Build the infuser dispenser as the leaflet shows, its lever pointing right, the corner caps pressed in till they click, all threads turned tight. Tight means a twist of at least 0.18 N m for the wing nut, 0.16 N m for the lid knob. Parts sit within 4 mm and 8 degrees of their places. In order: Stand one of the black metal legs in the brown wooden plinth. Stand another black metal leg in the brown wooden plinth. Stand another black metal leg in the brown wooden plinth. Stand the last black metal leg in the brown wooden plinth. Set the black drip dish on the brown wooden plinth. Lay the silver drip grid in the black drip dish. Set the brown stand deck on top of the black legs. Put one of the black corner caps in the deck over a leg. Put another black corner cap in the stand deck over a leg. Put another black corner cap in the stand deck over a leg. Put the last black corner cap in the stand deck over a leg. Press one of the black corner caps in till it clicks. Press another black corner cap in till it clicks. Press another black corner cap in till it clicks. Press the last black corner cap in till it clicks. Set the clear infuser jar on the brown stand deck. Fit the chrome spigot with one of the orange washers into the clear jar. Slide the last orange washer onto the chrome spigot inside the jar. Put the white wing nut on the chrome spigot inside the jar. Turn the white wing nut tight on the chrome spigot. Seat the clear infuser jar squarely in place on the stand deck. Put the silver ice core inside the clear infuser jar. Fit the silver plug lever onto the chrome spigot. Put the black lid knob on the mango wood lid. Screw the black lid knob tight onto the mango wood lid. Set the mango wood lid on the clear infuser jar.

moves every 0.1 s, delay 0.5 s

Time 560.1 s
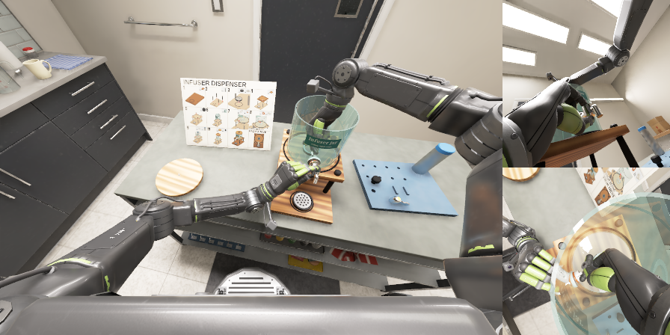C552 R549598347508573432466566567000t537581589i520548622m507544574r490540566l479539560e596543301 L545605331594500533500600502006t515466624i515437625m507454562r490457556l478458551e433606293 E500552

R501513498
R504511498
R507509497
R508508497
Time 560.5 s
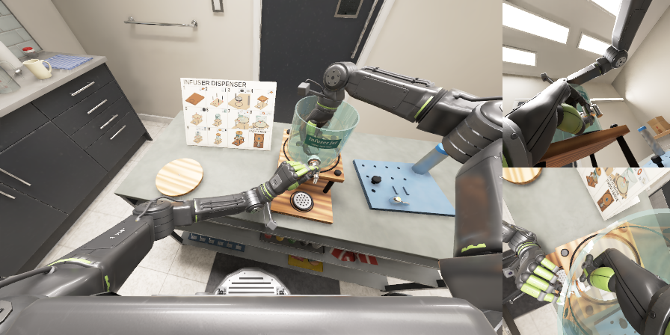C552 R545602348508573432466566567000t537581589i520547622m507544574r490540566l479539560e594545303 L545605331594500533500600502006t515466624i515437625m507454562r490457556l478458551e433606293 E500552

R507505501e500499500
R505503505
R502502509
R501500510
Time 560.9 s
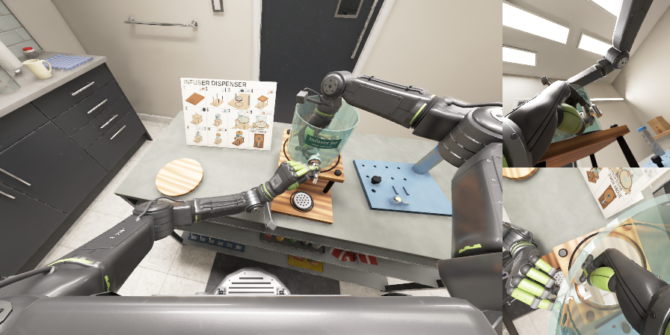C552 R547607347508573432466566566000t537581589i520548622m507544574r490540566l479539560e595547302 L545605331594500533500600502006t515466624i515437625m507454562r490457556l478458551e433606293 E500552

R504494507
R509488502
R514483498
R516483495
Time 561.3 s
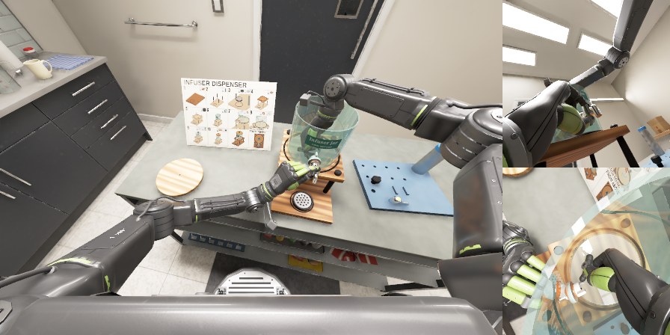C552 R549609350508573432466566567000t537581589i520549623m507543574r490540566l479539560e594548303 L545605331594500533500600502006t515466624i515437625m507454562r490457556l478458551e433606294 E500552

R511489495
hold
hold
hold
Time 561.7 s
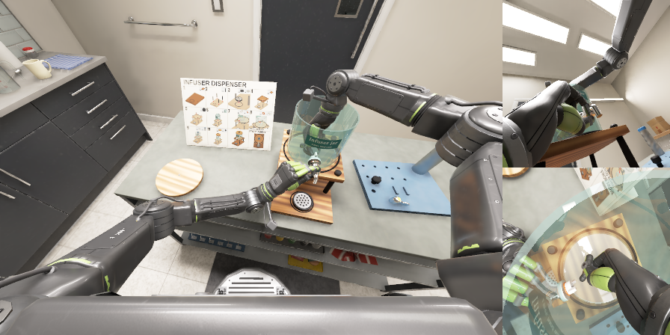C552 R553605351508573432466566567000t537581589i520549623m507544574r490540566l479539560e595546302 L545605331594500533500600502006t515466624i515437625m507454562r490457556l478458551e433606293 E500552

R499499499 L498500501500501500500
L498500502500502500500
hold
hold
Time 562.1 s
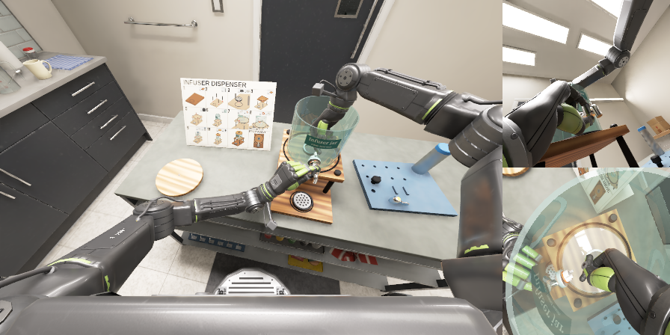C552 R556602350508573432466566567000t537581589i520549623m507544574r490540566l479539560e596545301 L545605331594500533500600502006t515466624i515437625m507454562r490457556l478458551e433606293 E500552

hold
R499498493
R499497488
R498496487
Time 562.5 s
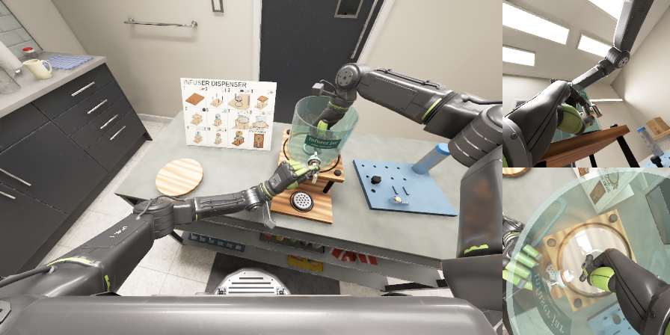C552 R556602350508573432466566567000t537581589i520549623m507544574r490540566l479539560e596545301 L545605332595499531500600502006t515466624i515437625m507454562r490457556l478458551e433606294 E500552

R496496488
R493493493
R490490499
R487491502
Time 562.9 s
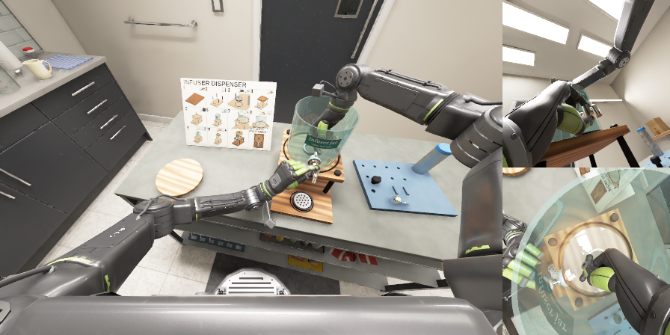C552 R556602348508573432466566567000t537581589i520549623m507544574r490540566l479539560e598545300 L545605332595499531500600502006t515466624i515437625m507454562r490457556l478458551e433606294 E500552

R485494502
R485498502
R486501501
R488505501
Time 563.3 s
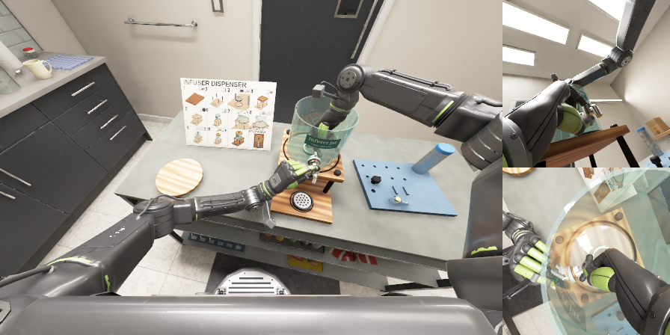C552 R553600345508573432466566567000t537581589i520549623m507544574r490540566l479539560e599544299 L545605332595500531500600502006t515466624i515437625m507454562r490457556l478458551e433606294 E500552

R490509501e492501506
R493512500
R497512500 Lt504464483i511547469
R501513499
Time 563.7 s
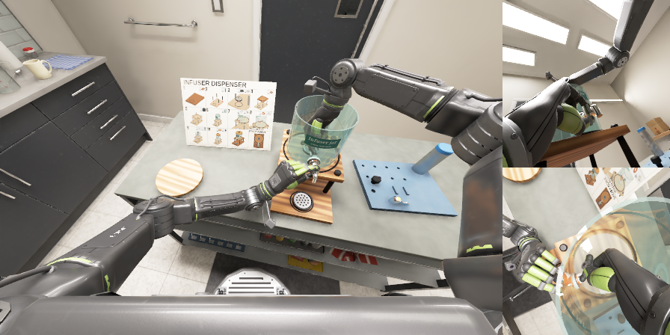C552 R548599347508573432466566567000t537581589i520548622m507544574r490540566l479539560e596544301 L545605332595499531500600502006t515466624i515437625m507454562r490457556l478458551e433606294 E500552

R503512498
R506510497
R508508497
R507504501
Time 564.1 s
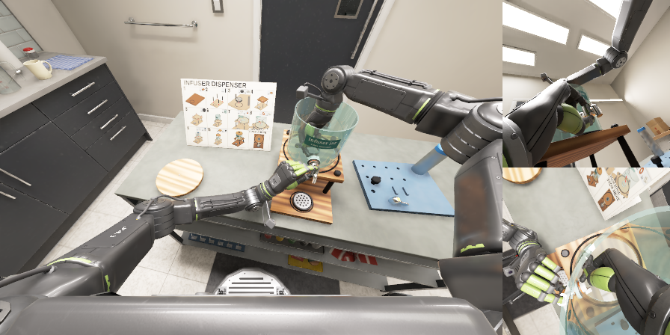C552 R545604347508573432466566566000t537581589i520547622m507544574r490540566l479539560e594546303 L545605332595499531500600502005t515466624i515437625m507454562r490457556l478458551e433606294 E500552

R505503505
R503502509
R502501510
R505496507
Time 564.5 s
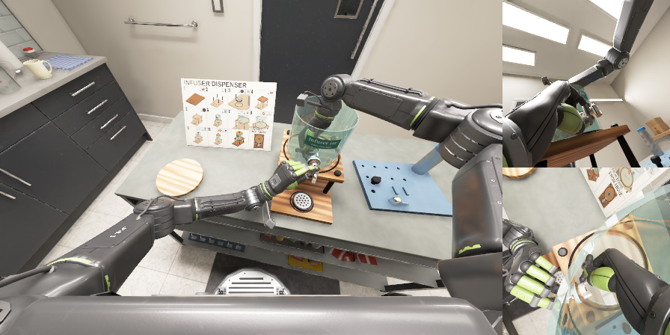C552 R547608347508573432466566567000t537581589i520548623m507543574r490540566l479539560e595548302 L545605332595500531500600502005t515466624i515437625m507454562r490457556l478458551e433606294 E500552

R509488502 L499499499
R514483498
R516483495
R511489495
